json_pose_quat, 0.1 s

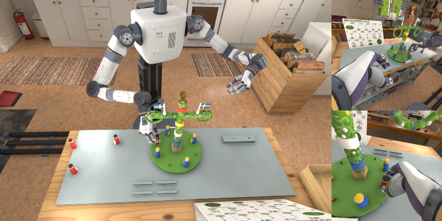R 531 -246 68, 31 33 -89, 78 -62 4, 18, tips 15 29 124, 24 63 126, 6 62 125, -10 42 57, -22 41 51. L 493 229 215, -30 -65 -70, -84 53 -13, 36, tips 15 -21 125, 24 -73 125, 6 -72 125, -10 -40 66, -22 -39 59. Base. Camera 1055 -495 891, -60 34 -72, 45 89 4
{"right": {"position": [0.531, -0.246, 0.068], "rotation": [0.082, -0.874, -0.426, -0.218], "gripper": 0.018, "thumb": [0.015, 0.029, 0.124], "index": [0.024, 0.063, 0.126], "middle": [0.006, 0.062, 0.125], "ring": [-0.010, 0.042, 0.057], "little": [-0.022, 0.041, 0.051]}, "left": {"position": [0.493, 0.229, 0.215], "rotation": [0.308, 0.425, -0.818, 0.237], "gripper": 0.036, "thumb": [0.015, -0.021, 0.125], "index": [0.024, -0.073, 0.125], "middle": [0.006, -0.072, 0.125], "ring": [-0.010, -0.040, 0.066], "little": [-0.022, -0.039, 0.059]}, "base": [0.000, 0.000, 0.000]}

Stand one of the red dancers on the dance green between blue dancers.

{"right": {"rotation": [0.081, -0.876, -0.422, -0.219], "gripper": 0.004, "thumb": [0.015, 0.030, 0.124], "index": [0.024, 0.062, 0.126], "middle": [0.006, 0.061, 0.125], "ring": [-0.011, 0.042, 0.057]}, "left": {"thumb": [0.015, -0.022, 0.125], "little": [-0.021, -0.039, 0.059]}}
